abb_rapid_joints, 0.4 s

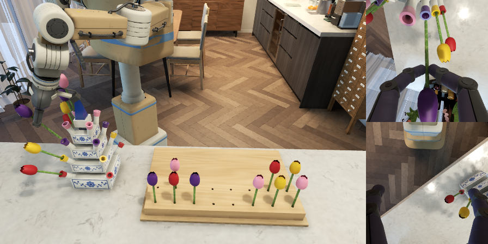R joints 116 -16 -89 87 -84 25 105, 282 37 340, 0 0 -100, 0 100 0, 126, tips 0 -74 146, 0 74 147. L joints 94 39 -80 52 -81 17 -17, 541 317 314, 23 -44 -87, 57 79 -25, 1, tips 0 9 145, 0 -8 146. Torso joints 744. Base. Camera 678 1019 714, -59 -57 -57, -69 73 0
T_ROB_R: MoveAbsJ [115.9,-16.0,-89.4,87.2,-84.2,25.1,104.6], vmax, fine, tool0;
T_ROB_R: g_MoveTo 126.1;
T_ROB_R: Set_thumb [0.0,-74.4,146.1];
T_ROB_R: Set_index [0.0,73.6,146.7];
T_ROB_L: MoveAbsJ [94.2,39.3,-80.4,51.9,-81.4,17.2,-16.9], vmax, fine, tool0;
T_ROB_L: g_MoveTo 1.2;
T_ROB_L: Set_thumb [0.0,9.3,145.4];
T_ROB_L: Set_index [0.0,-8.5,146.0];
Set_torso [744.1];
Set_base [0.0,0.0,0.0];

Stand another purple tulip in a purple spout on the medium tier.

T_ROB_R: MoveAbsJ [116.6,-16.1,-89.1,86.8,-84.6,25.7,104.3], vmax, fine, tool0;
T_ROB_L: MoveAbsJ [93.6,43.3,-85.3,60.2,-75.5,19.8,-11.7], vmax, fine, tool0;
T_ROB_L: g_MoveTo 0.0;
T_ROB_L: Set_thumb [0.0,4.9,143.4];
T_ROB_L: Set_index [0.0,-0.8,142.5];
Set_torso [739.4];
Set_base [-0.1,0.1,0.0];
